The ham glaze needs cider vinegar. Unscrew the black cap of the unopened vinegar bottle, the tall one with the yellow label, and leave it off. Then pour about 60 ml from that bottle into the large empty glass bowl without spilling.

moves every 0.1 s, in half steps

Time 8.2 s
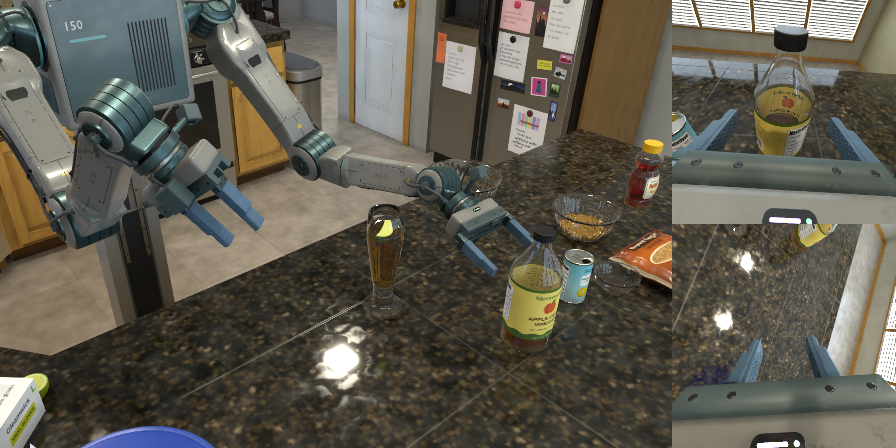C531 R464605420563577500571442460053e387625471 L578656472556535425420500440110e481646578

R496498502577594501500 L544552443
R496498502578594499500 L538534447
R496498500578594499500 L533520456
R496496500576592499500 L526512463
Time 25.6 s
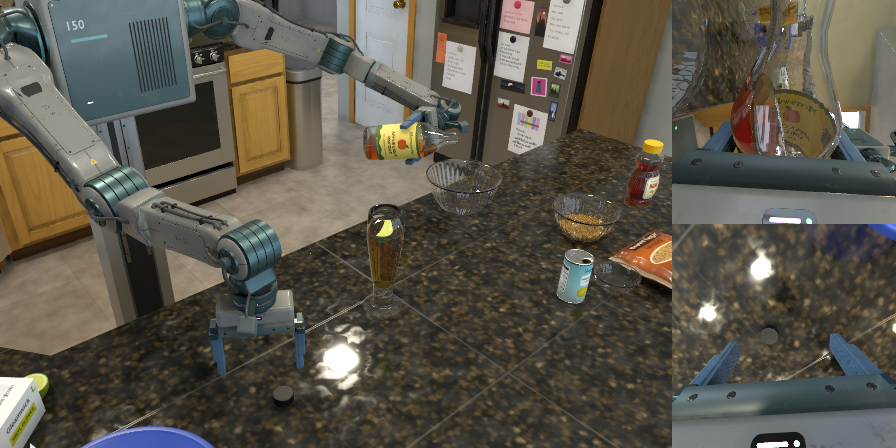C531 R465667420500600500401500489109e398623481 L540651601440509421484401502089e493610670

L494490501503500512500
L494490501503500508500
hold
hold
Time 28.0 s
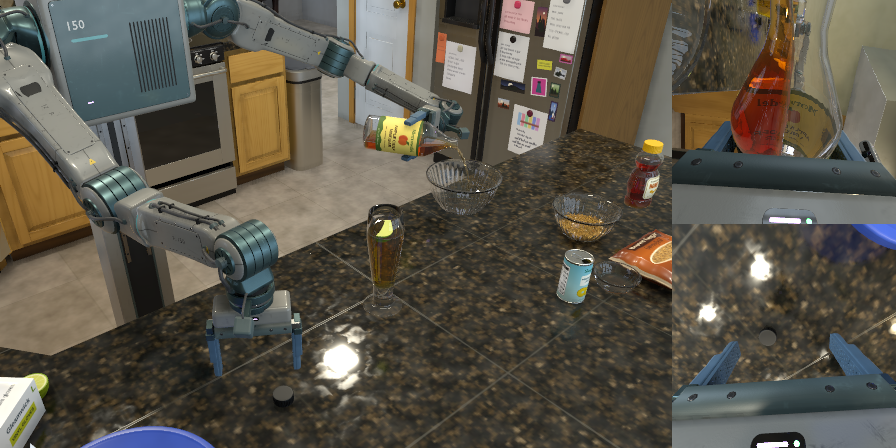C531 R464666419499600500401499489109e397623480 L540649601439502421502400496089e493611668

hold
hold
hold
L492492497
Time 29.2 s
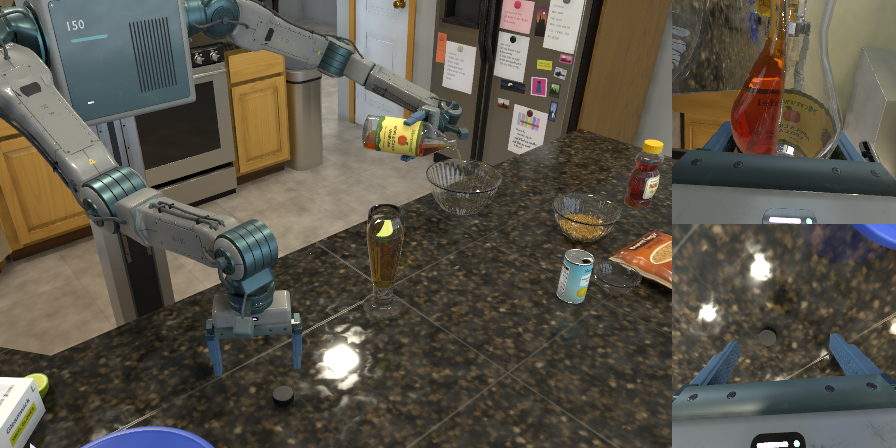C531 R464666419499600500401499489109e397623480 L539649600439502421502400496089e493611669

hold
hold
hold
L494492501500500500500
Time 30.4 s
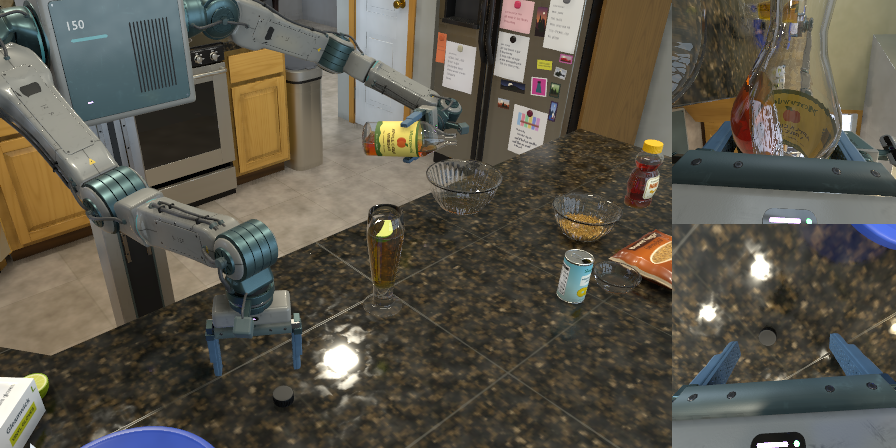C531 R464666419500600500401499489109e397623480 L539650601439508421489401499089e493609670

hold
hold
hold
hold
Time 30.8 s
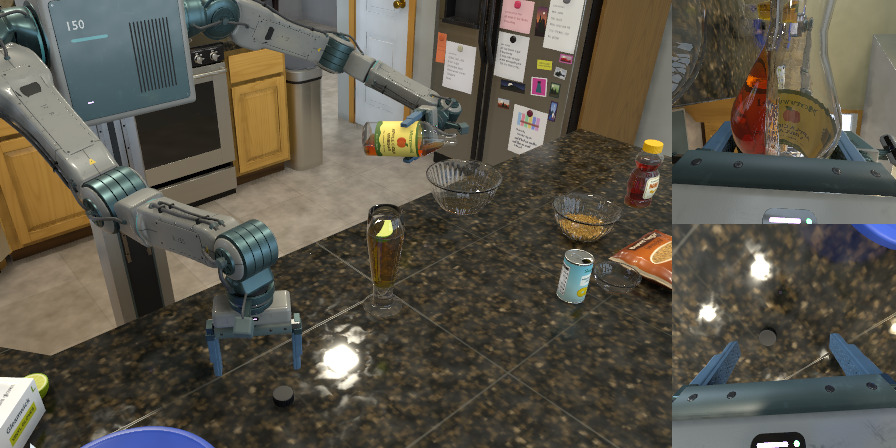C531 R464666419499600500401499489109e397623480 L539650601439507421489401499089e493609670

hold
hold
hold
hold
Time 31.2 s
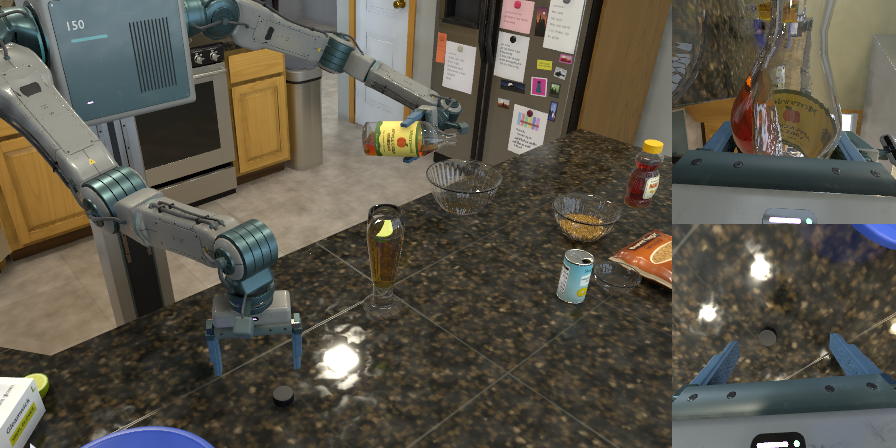C531 R464666419500600500401499489109e397623480 L539650601439507421489401499089e493609670

hold
hold
hold
hold
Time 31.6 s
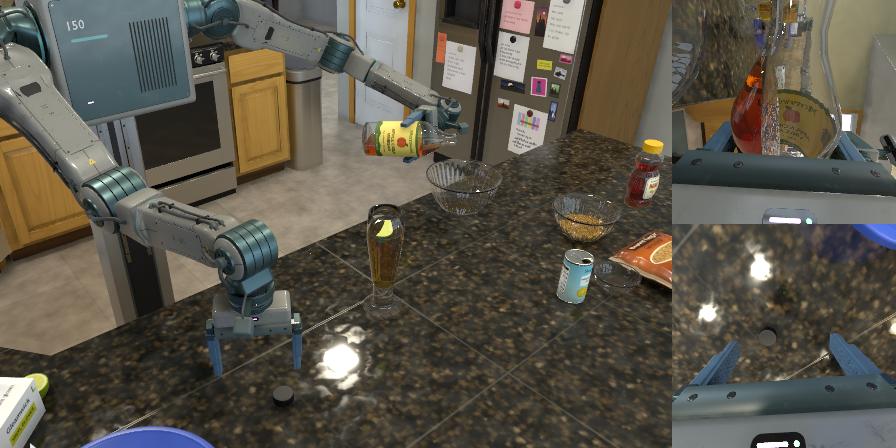C531 R464666419499600500401499489109e397623480 L539650601439507421489401499089e493609670

hold
hold
hold
hold
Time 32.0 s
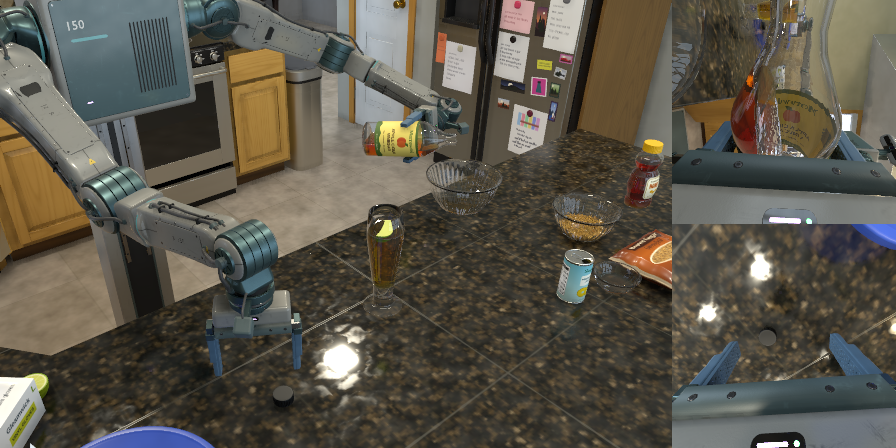C531 R464666419500600500401499489109e397623480 L539650601439507421489401499089e493609670

hold
hold
hold
hold
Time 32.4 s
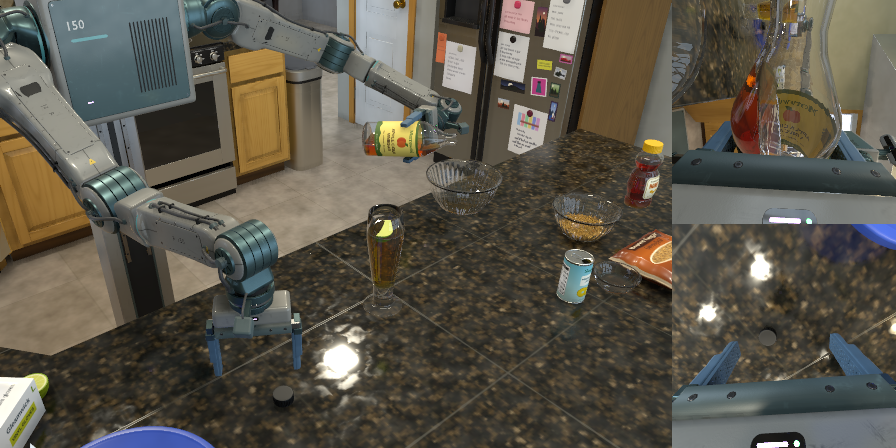C531 R464666419499600500401499489109e397623480 L539650601439507421489401499089e493609670

hold
hold
hold
hold
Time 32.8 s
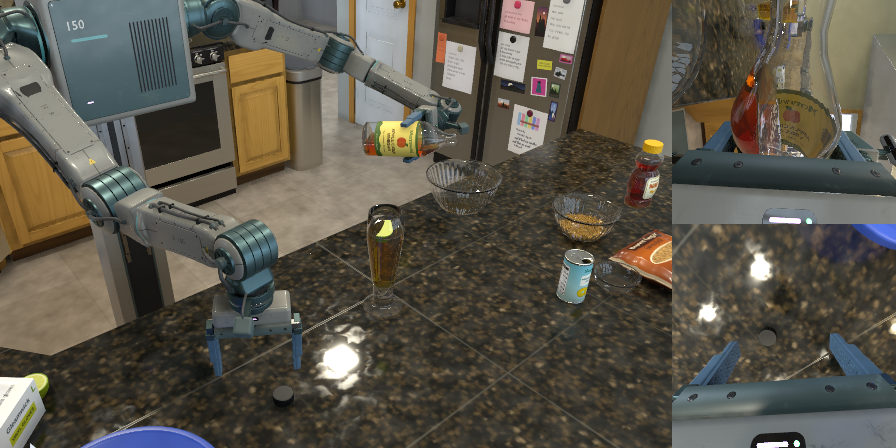C531 R464666419500600500401499489109e397623480 L539650601439507421489401499089e493609670

L496490500501500508500
L496488498504500516500
L496488498504500520500
L496488500506500517500
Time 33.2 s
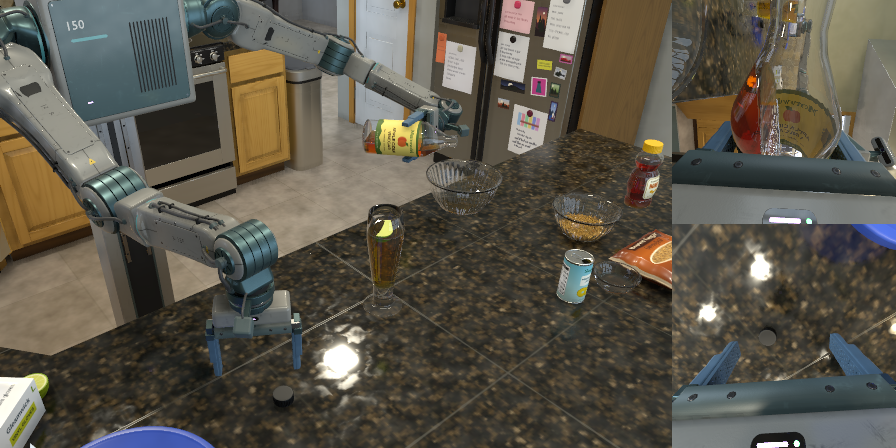C531 R464666419500600500401499489109e397623480 L540649601439504421496400498089e493611669

L496488500504500514500
L496488500503500510500
hold
hold
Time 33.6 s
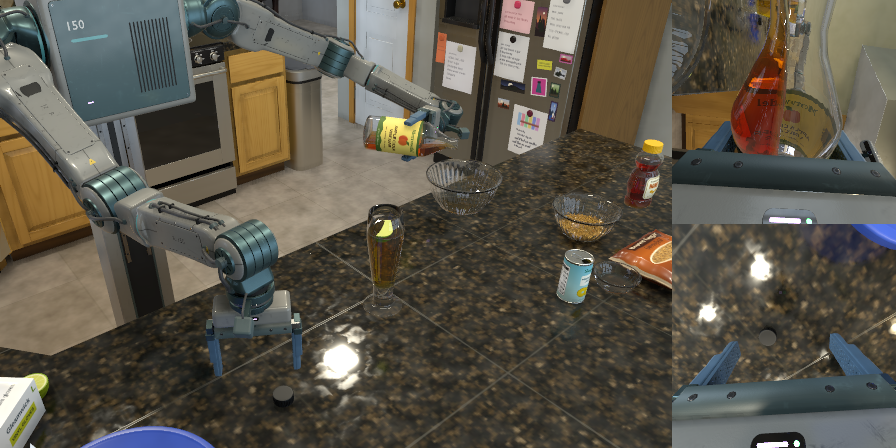C531 R464666419499600500401499489109e397623480 L540649601439502421502400496088e493612668

hold
hold
hold
hold
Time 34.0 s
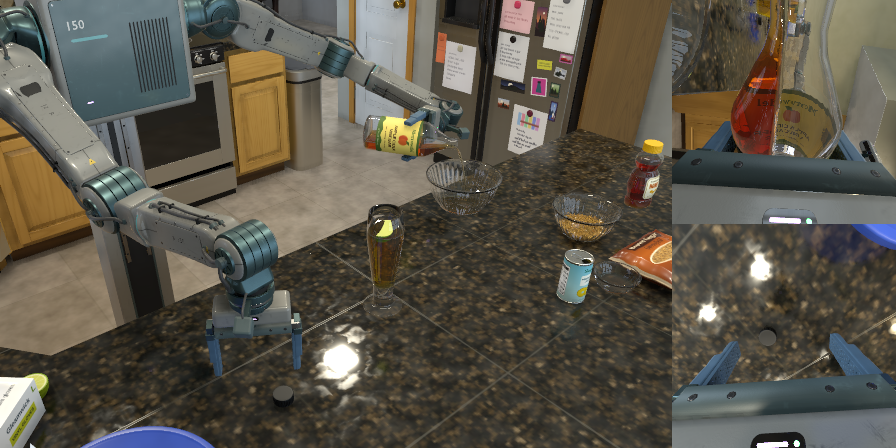C531 R464666419500600500401499489109e397623480 L540649601439502421502400496088e493612668

hold
hold
hold
hold
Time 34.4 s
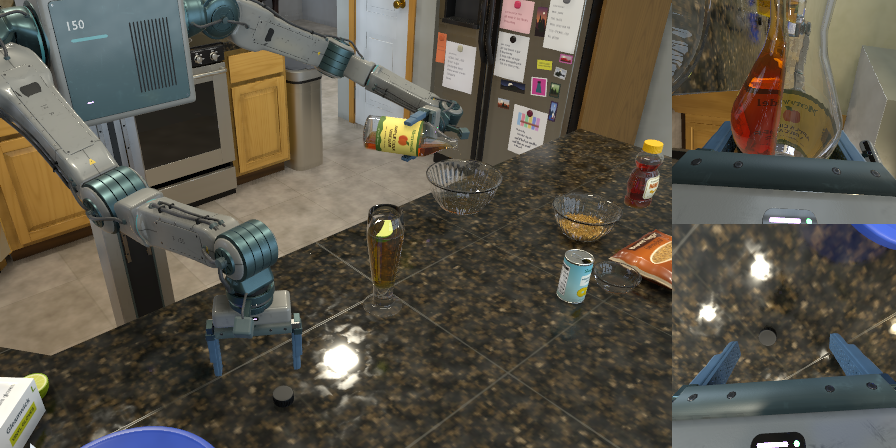C531 R464666419499600500401499489109e397623480 L540649601439502421502400496088e493612668

hold
hold
hold
hold
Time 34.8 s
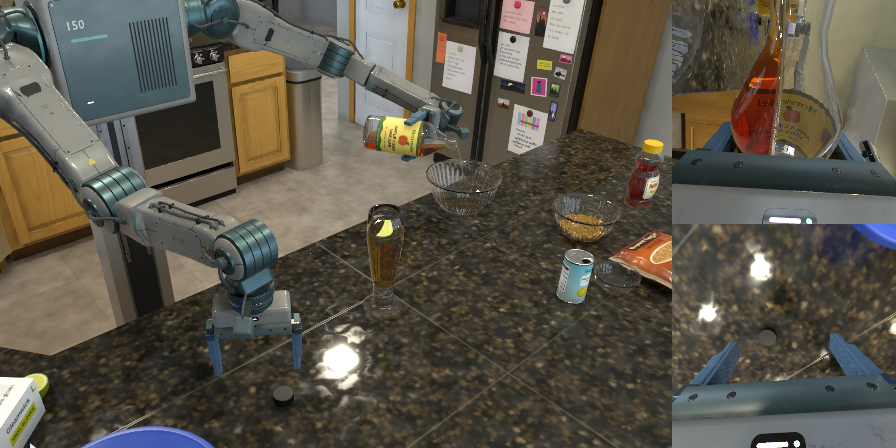C531 R464666419500600500401499489109e397623480 L540649601439502421502400496088e493612668

hold
hold
hold
hold
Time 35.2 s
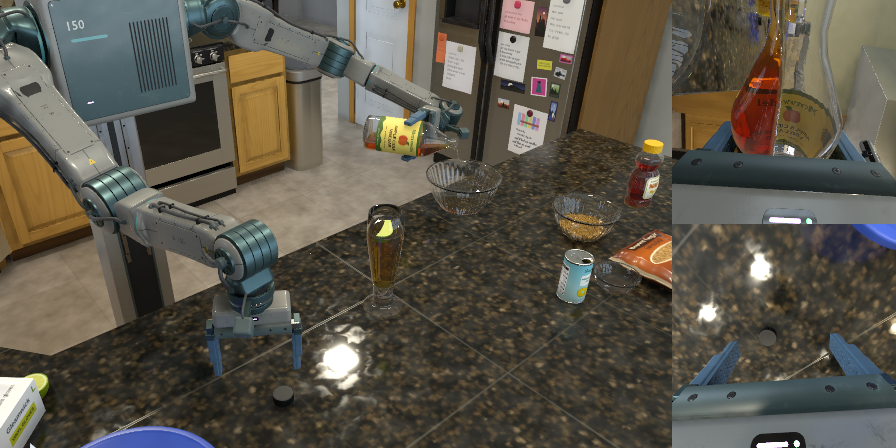C531 R464666419500600500401499489109e397623480 L540649601439502421502400496088e493612668

hold
hold
hold
hold
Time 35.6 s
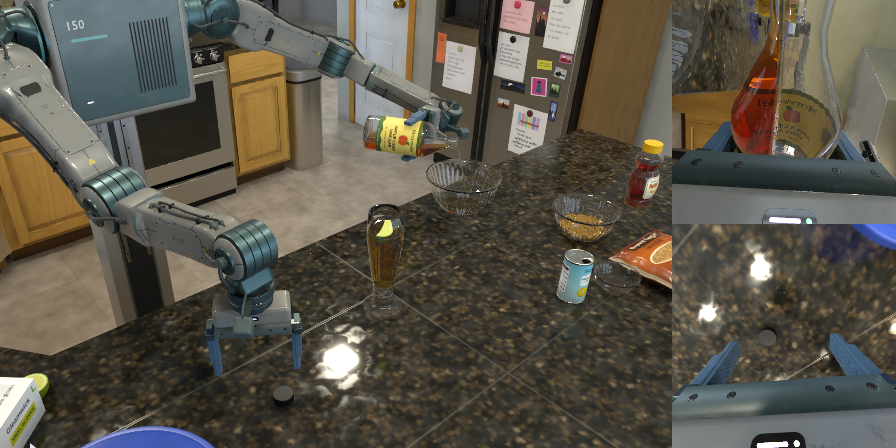C531 R464666419500600500401499489109e397623480 L540649601439502421502400496088e493612668

hold
hold
L492494501499500494500
L490498501496500486500
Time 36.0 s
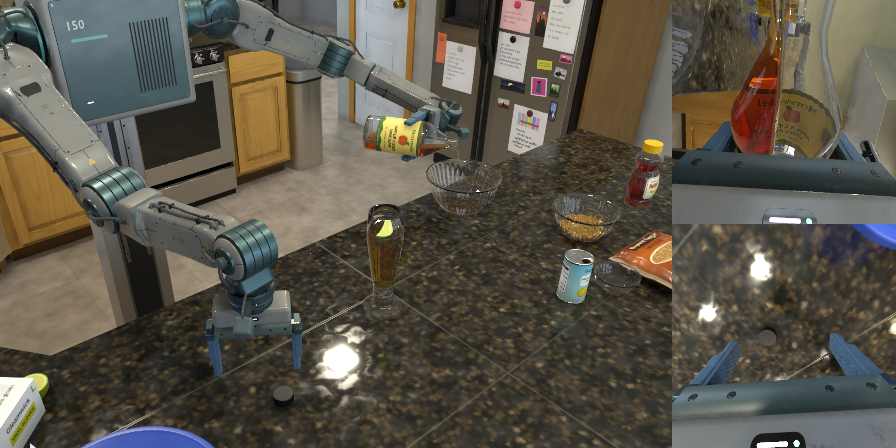C531 R464666419499600500401499489109e397623480 L540649601439502421501400496088e493611669

L490500501496500482500
L492500501496500482500
L494496501497500488500
hold
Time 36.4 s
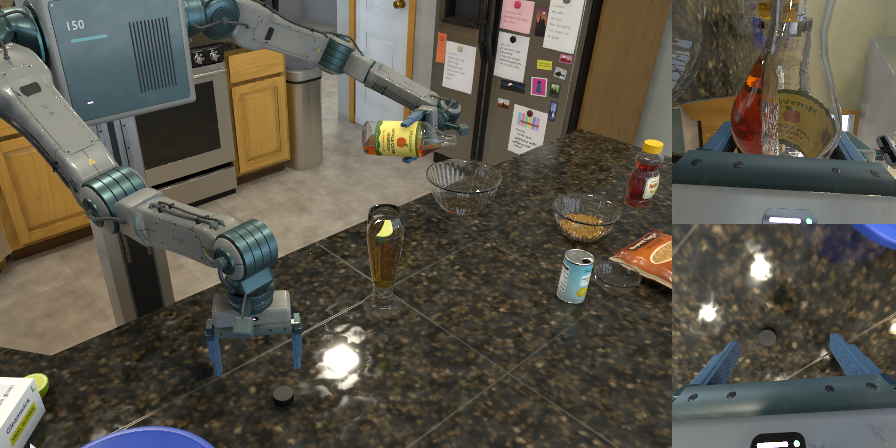C531 R464666419500600500401499489109e397623480 L539650601439507421490401499088e493609670

hold
hold
hold
hold
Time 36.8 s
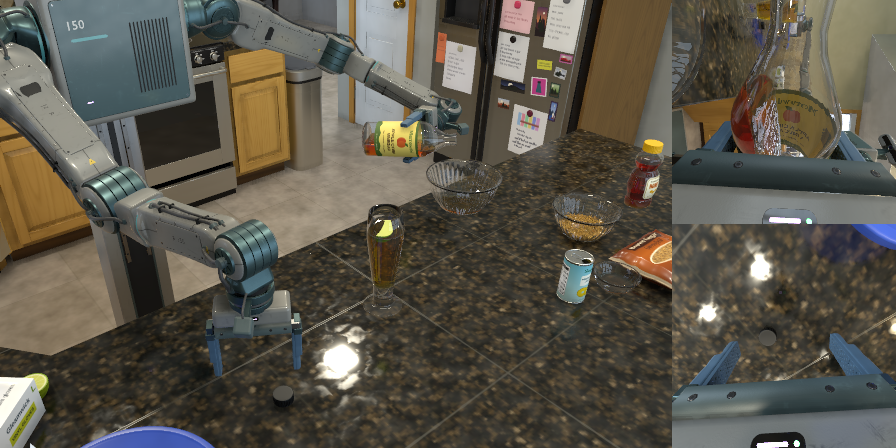C531 R464666419499600500401499489109e397623480 L539650601439507421489401500088e493609670

hold
hold
hold
hold
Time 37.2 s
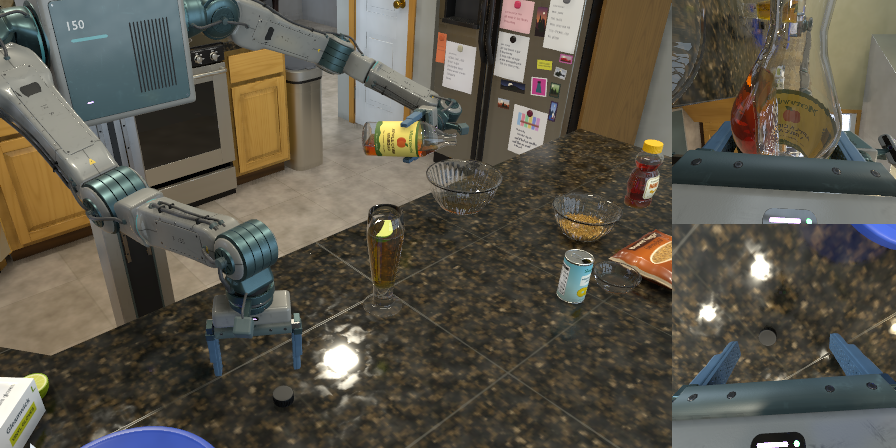C531 R464666419500600500401499489109e397623480 L539650601439507421489401500088e493609670

hold
hold
hold
hold
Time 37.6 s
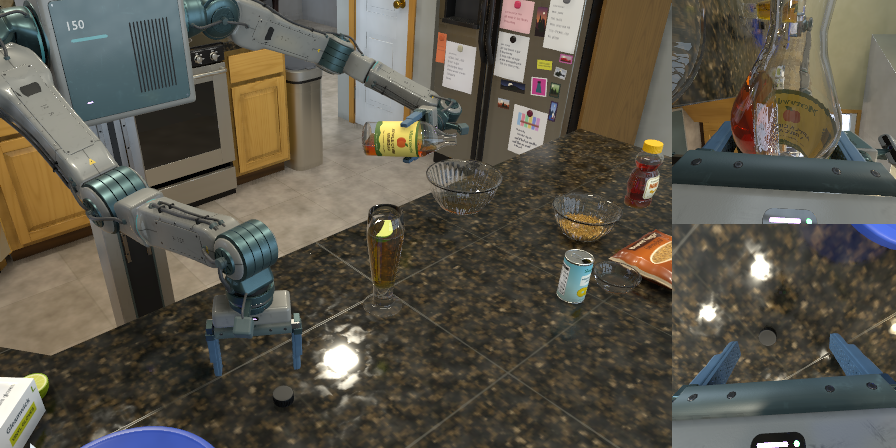C531 R464666419500600500401499489109e397623480 L539650601439507421489401500088e493609670

hold
hold
hold
hold
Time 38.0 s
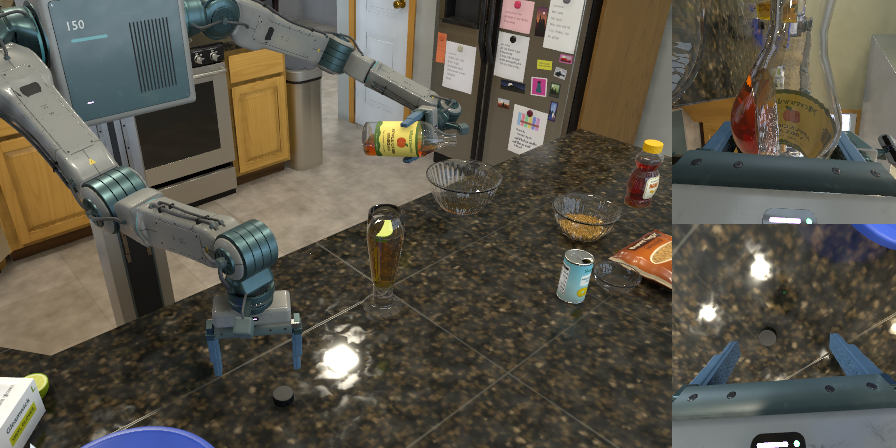C531 R464666419500600500401499489109e397623480 L539650601439507421489401500088e493609670

hold
hold
hold
hold
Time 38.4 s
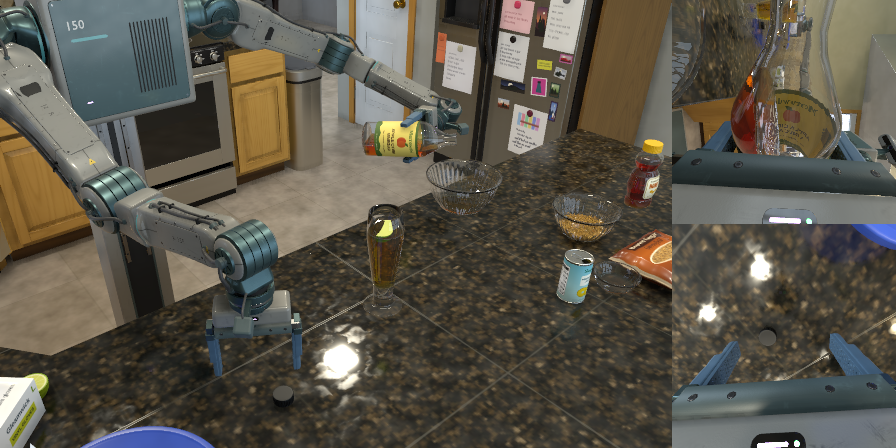C531 R464666419500600500401499489109e397623480 L539650601439507421489401500088e493609670

hold
hold
hold
hold
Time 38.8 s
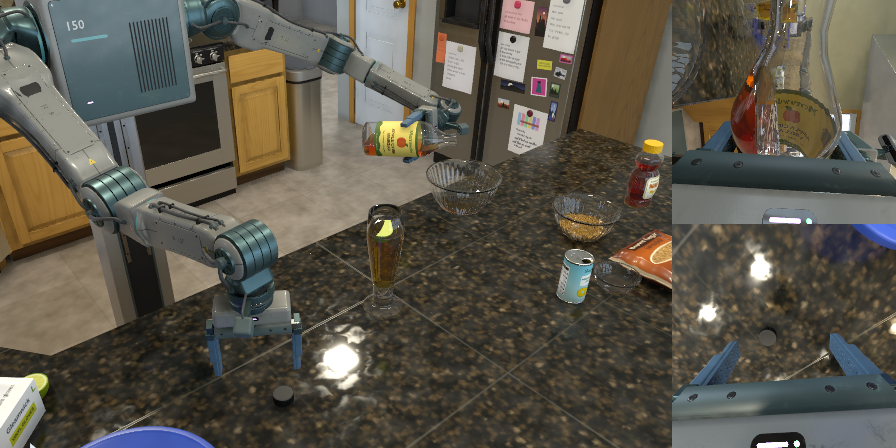C531 R464666419500600500401499489109e397623480 L539650601439507421489401500088e493609670

L496496500497498490500
L496500500493498479500
L498502500490498469500
L498502500490500463500
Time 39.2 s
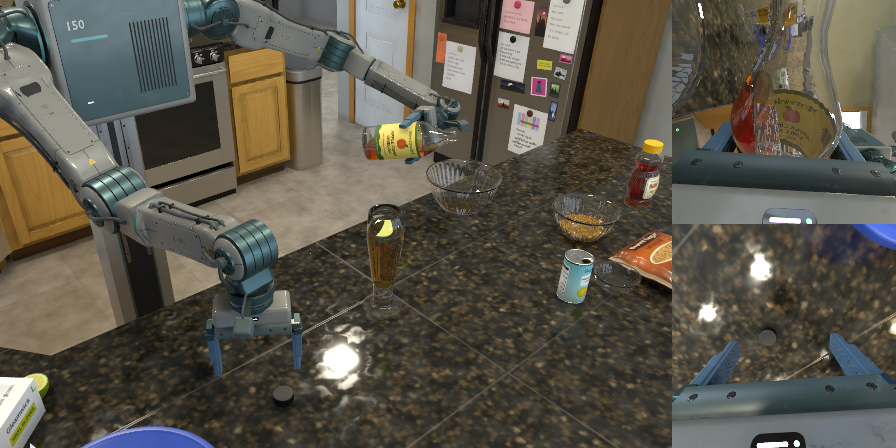C531 R464666419499600500401499489109e397623480 L540651601441510420478402503088e493607671

L500502500489500459500
L502498496489500459500
L507488471494500462500
L513474440498500468500
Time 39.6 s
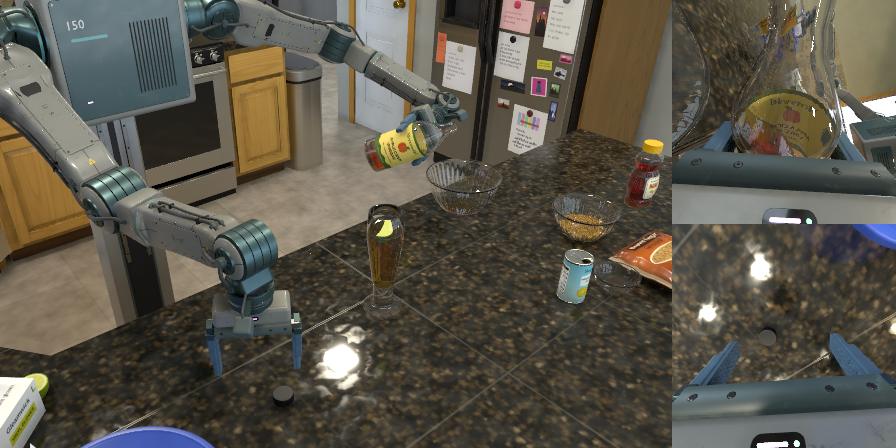C531 R464666419500600500401499489109e397623480 L541652599445520419454412510088e494602673

R496498500 L518460409504498479500
L522452393507494489500
L528460382507488489500
L534478375502482484500
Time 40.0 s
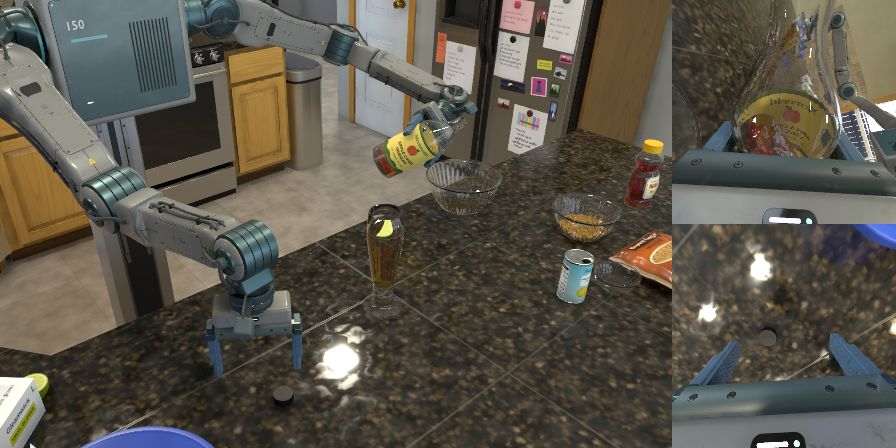C531 R464667419500600500401499489109e397623480 L546647581450528418443418506088e496604669

L540498375497478478500
L542510374493476475500
L542516374491476473500
R496496500 L541516372489476471500
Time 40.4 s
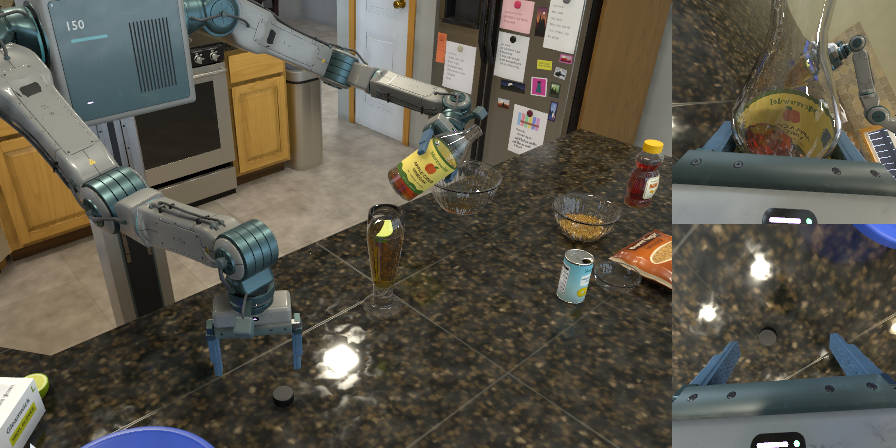C531 R464667420499600499401499489109e397623481 L554649559467532412430429500088e496619657

L539514371488478469500
L537510371488478469500
L537506371491478471500
L537502371493478473500
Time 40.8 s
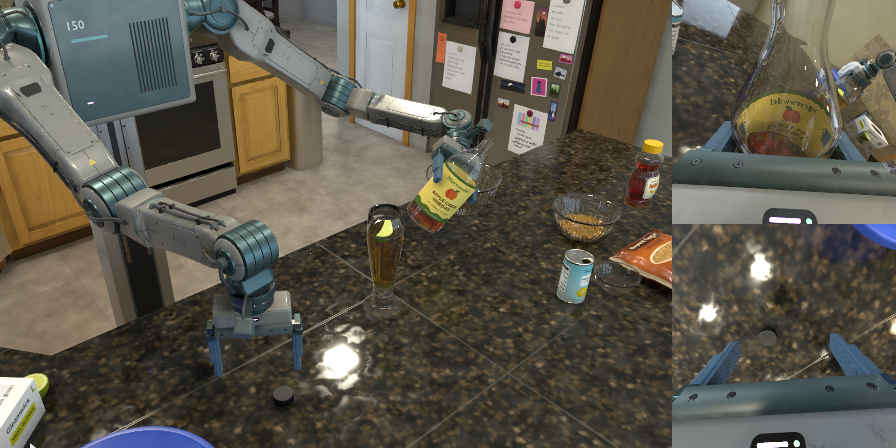C531 R464667419499600500401499489109e397623481 L562653536485531406417445495088e495633640

L541498370495476472500
L543496372497476474500
L546494374499474476500
L548492376501472478500
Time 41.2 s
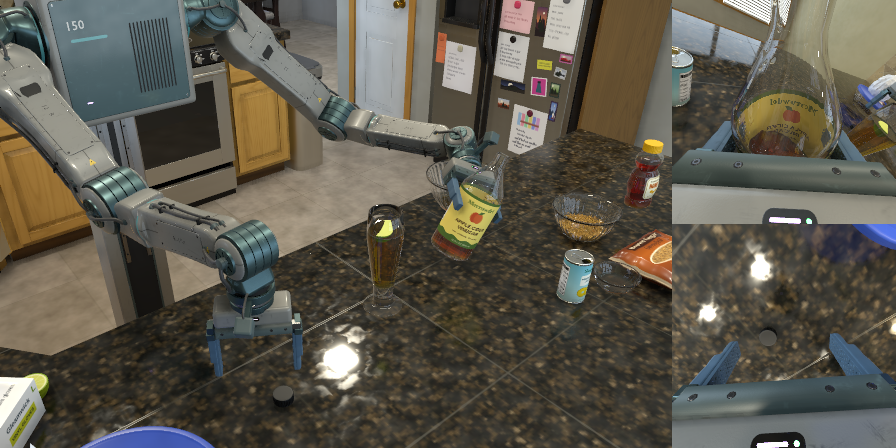C531 R464667419500600500401499489109e397623481 L570654513504530405410460483088e494640619

L550492375506470479500
L552492377508468481500
L554494381512466480500
L553498383514464482500
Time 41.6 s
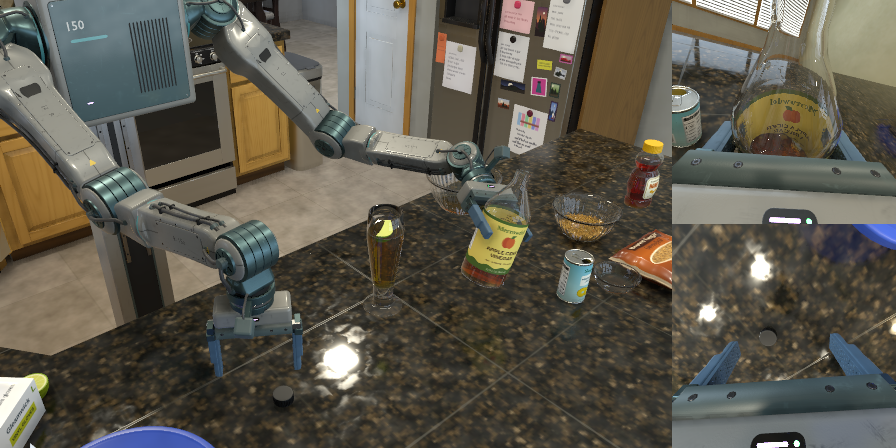C531 R464667419500600500401499489109e397623481 L581655492526532409410474465088e493641596

L548496382516464482500
L538492381518466480500
L521486385516474480500
L506486395512482480500
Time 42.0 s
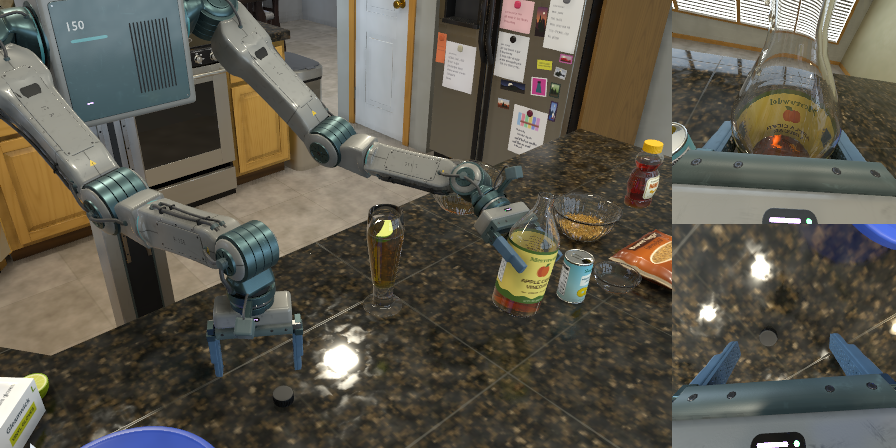C531 R464667419499600500401499489109e397623481 L590656471548536420417490445088e491635572

L494496416508488485500
L487510439505494489500
L488522467503498494500
L491528489502498496500
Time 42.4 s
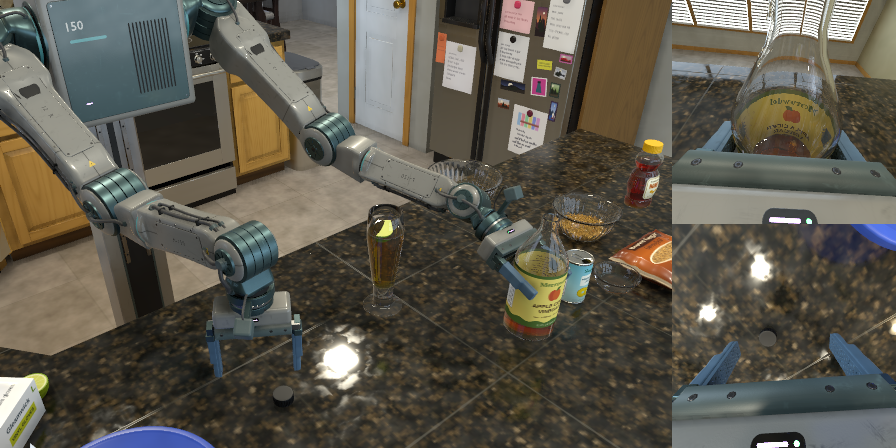C531 R464667419500600500401500489109e397624481 L590659459555535424419499441088e490627559

L492524501
L493520505
L493510505502498500500
L493506505
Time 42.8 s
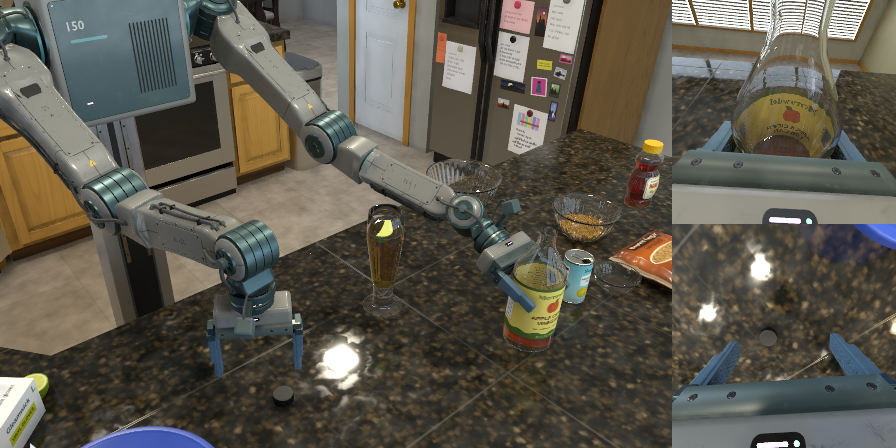C531 R464667419499600500401499489109e397623481 L590665458556535425420500440088e490626557

hold
L491496505
hold
hold
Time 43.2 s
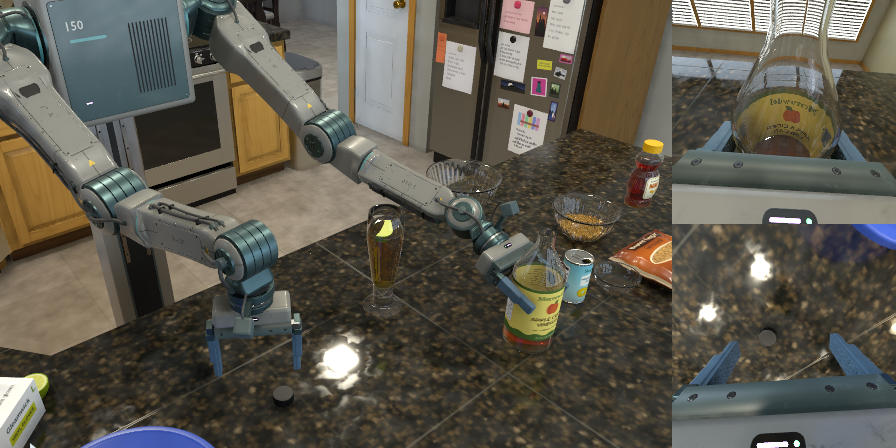C531 R464667419500600500401499489109e397623481 L590665459557534425420500439088e490625557

L492498503500500500522
hold
hold
hold
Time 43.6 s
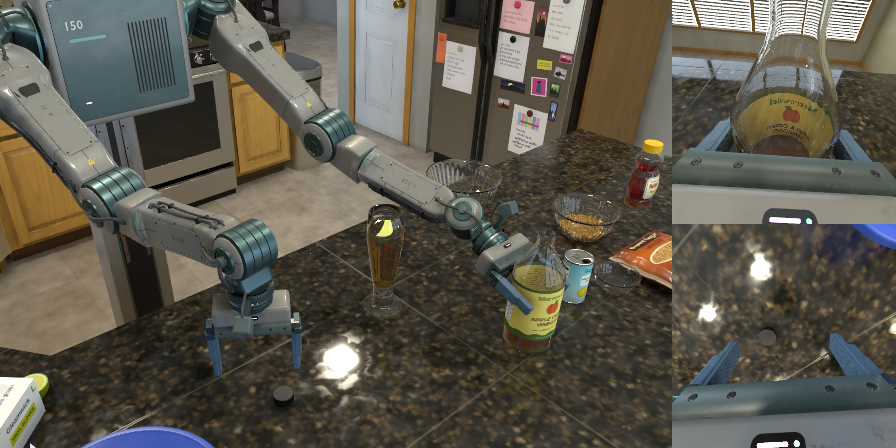C531 R464666419500600500401500489109e398623481 L590666459557534425420500439108e490625557

L495498505
hold
L493494507
L484488516
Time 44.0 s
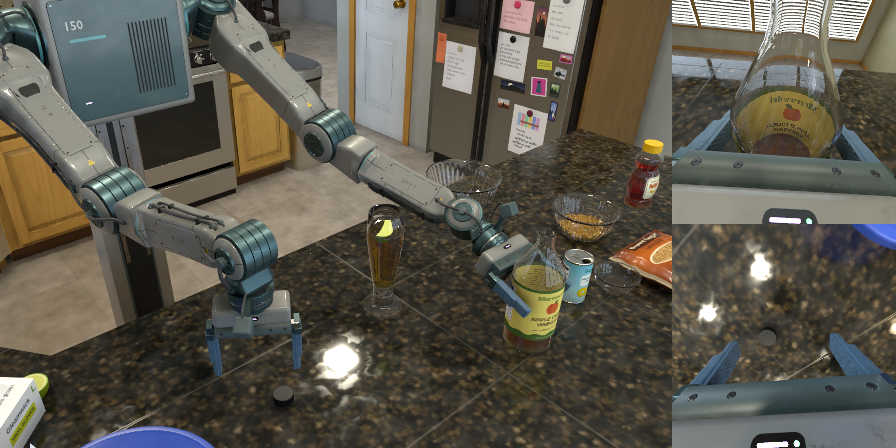C531 R464666419500600500401500489109e398623481 L590666459557534425420500439110e490625557

L471480530
L457472549
L447462565500500500500
L438446576
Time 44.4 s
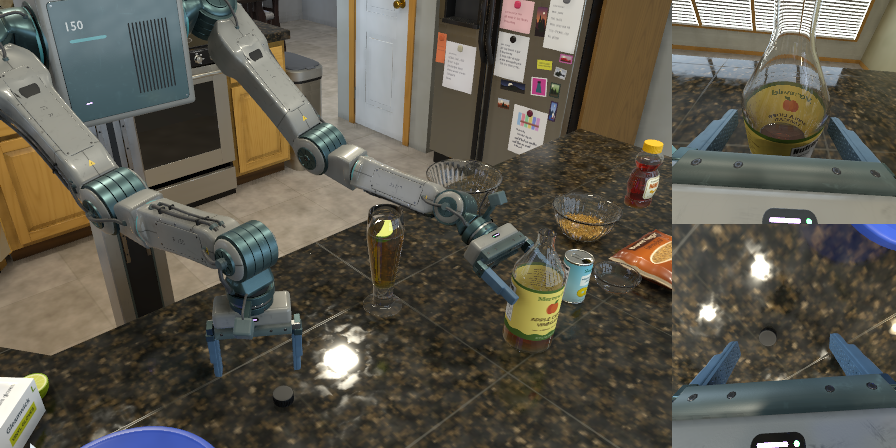C531 R464667419500600500401500489109e398623481 L584663466557535426420500439110e485639568

L436430576
L447424565
L457426549
L470436534
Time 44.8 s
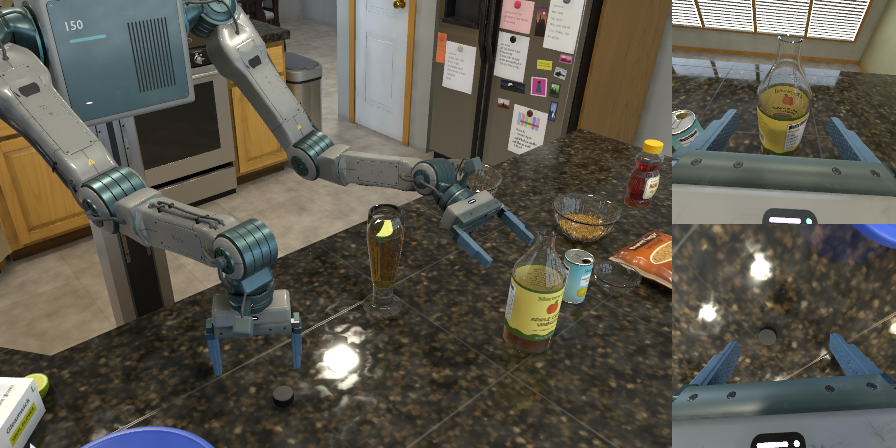C531 R464666420500600500401500489109e398623481 L575651478557535426421500439110e480648582

L477446523
L486464514
hold
hold
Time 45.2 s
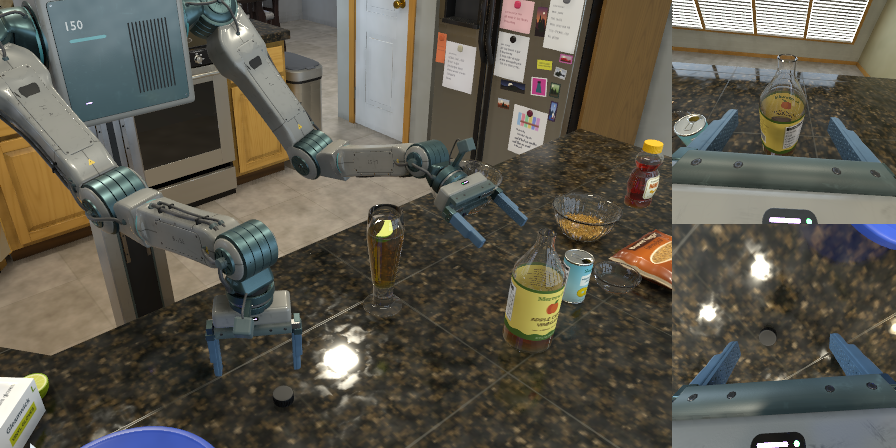C531 R464666419500600500401500489109e398623481 L572644481557535426420500439110e481649586

hold
hold
hold
L498496500
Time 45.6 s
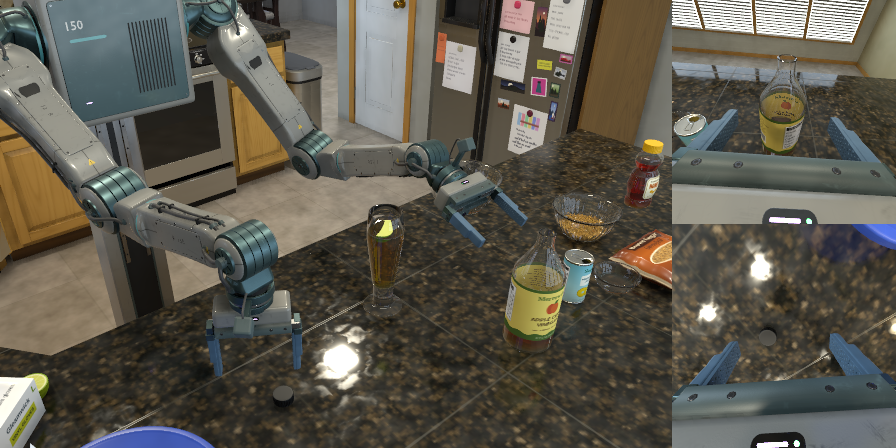C531 R464666419500600500401500489109e398623481 L572644481557535425420500439110e481649586

L500496500
hold
hold
hold
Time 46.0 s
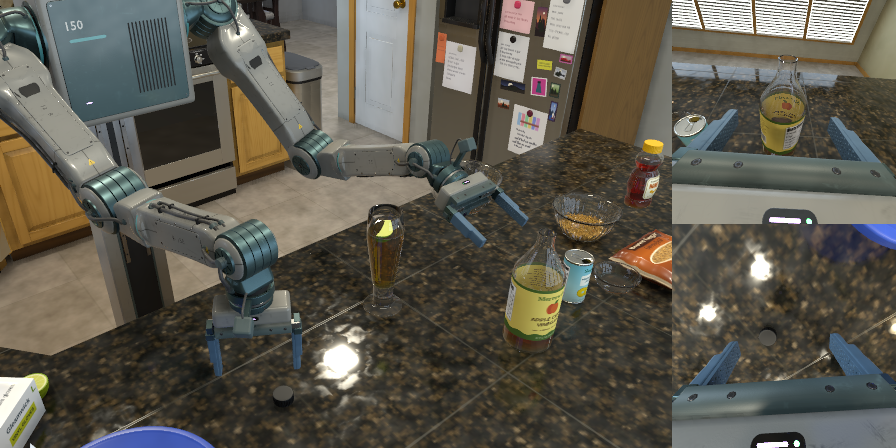C531 R464666419500600500401500489109e398623481 L573644481557535425420500440110e481649586

hold
hold
hold
hold
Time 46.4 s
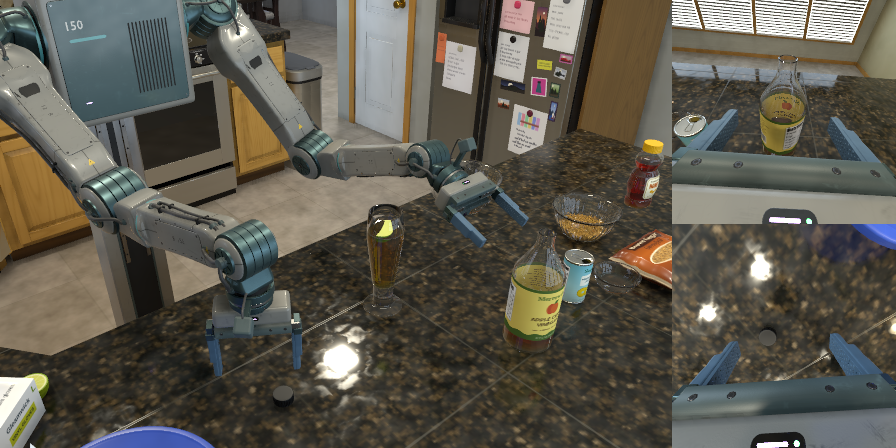C531 R464666419500600500401500489109e398623481 L573644481557535425420500440110e481649586

hold
hold
hold
hold
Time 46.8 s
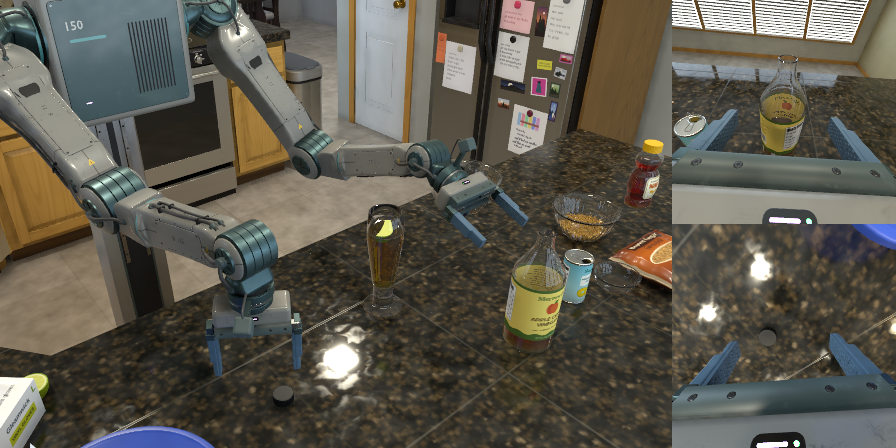C531 R464666419500600500401500489109e398623481 L573644481557535425420500440110e481649586

hold
hold
hold
hold
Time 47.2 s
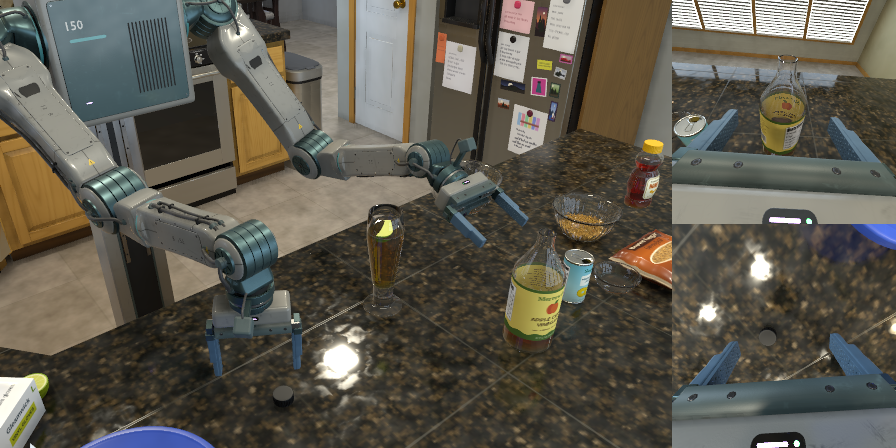C531 R464666419500600500401500489109e398623481 L573644481557535425420500440110e481649586

done
